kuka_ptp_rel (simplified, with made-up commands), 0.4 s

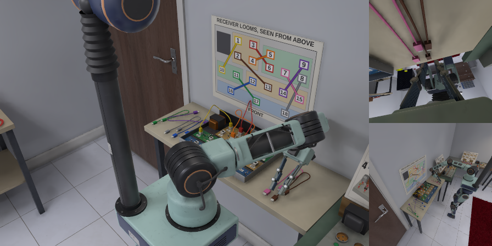R joints 20 87 50 57 -44 101 -156, 464 19 52, -72 -1 -70, 1 -100 0, 27. Torso joints 443. Base. Camera -393 -520 991, 52 65 -55, 75 -66 -6

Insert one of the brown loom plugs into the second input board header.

PTP_REL {A1 -0.44, A2 1.03, A3 -0.45, A4 -1.06, A5 -0.27, A6 -0.41, A7 -0.53}
